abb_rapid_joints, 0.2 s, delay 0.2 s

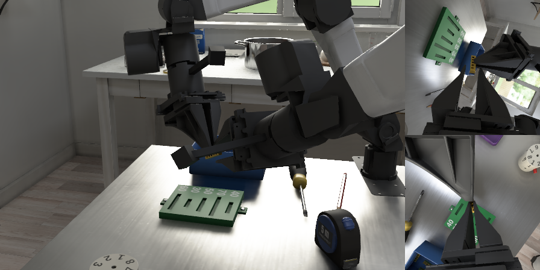R joints 18 30 74 80 61 70, 380 -68 133, -21 45 -87, 81 58 11, 5. L joints 49 -1 132 -12 75 -100, 363 -45 134, 37 -80 -48, 17 -45 88, 24. Camera 320 600 375, 10 -94 -32, -99 -11 0
T_ROB_R: MoveAbsJ [18.3,29.9,73.9,79.8,60.6,70.1], vmax, fine, tool0;
T_ROB_R: g_MoveTo 5.3;
T_ROB_L: MoveAbsJ [48.5,-0.9,132.5,-11.8,75.3,-99.9], vmax, fine, tool0;
T_ROB_L: g_MoveTo 23.8;

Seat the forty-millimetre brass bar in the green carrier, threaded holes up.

T_ROB_R: MoveAbsJ [18.4,29.8,73.6,79.5,62.8,68.8], vmax, fine, tool0;
T_ROB_R: g_MoveTo 0.0;
T_ROB_L: MoveAbsJ [47.6,-4.2,133.9,-10.1,74.8,-100.1], vmax, fine, tool0;
